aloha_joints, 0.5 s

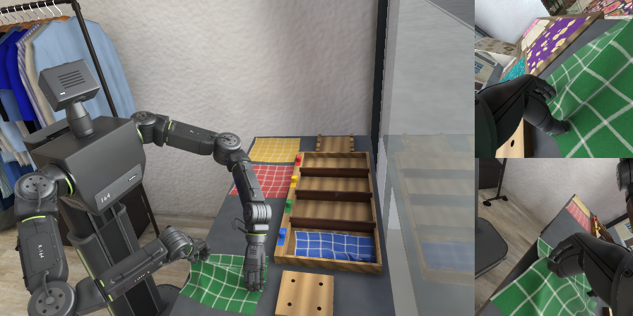R joints 54 36 -76 109 83 -62 -41, 381 -13 66, 0 0 -100, -25 97 0, 2, tips 13 39 102, 18 51 104, 3 55 105, -11 51 102, -23 52 92. L joints 68 26 -92 71 99 -41 -42, 556 32 18, 0 -1 -100, -24 97 -1, 59, tips 13 -3 105, 18 -75 106, 3 -75 105, -11 -76 102, -23 -76 91. Torso joints 741. Base. Camera 969 -536 844, -50 72 -49, 86 49 -15
[1.181, 0.449, -1.607, 1.242, 1.734, -0.720, -0.735, 0.74, 0.013, -0.003, 0.105, 0.018, -0.075, 0.106, 0.003, -0.075, 0.105, -0.011, -0.076, 0.102, -0.023, -0.076, 0.091, 0.942, 0.628, -1.327, 1.908, 1.457, -1.078, -0.713, 0.02, 0.013, 0.039, 0.102, 0.018, 0.051, 0.104, 0.003, 0.055, 0.105, -0.011, 0.051, 0.102, -0.023, 0.052, 0.092, 0.741, 0.000, 0.000, 0.000]

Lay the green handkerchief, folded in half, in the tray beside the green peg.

[1.164, 0.439, -1.602, 1.217, 1.738, -0.715, -0.758, 0.80, 0.013, 0.000, 0.105, 0.018, -0.077, 0.106, 0.003, -0.078, 0.105, -0.011, -0.078, 0.102, -0.023, -0.079, 0.090, 0.942, 0.627, -1.327, 1.907, 1.458, -1.078, -0.713, 0.01, 0.014, 0.040, 0.102, 0.018, 0.050, 0.104, 0.003, 0.056, 0.105, -0.011, 0.051, 0.102, -0.023, 0.052, 0.092, 0.741, 0.000, 0.000, 0.000]
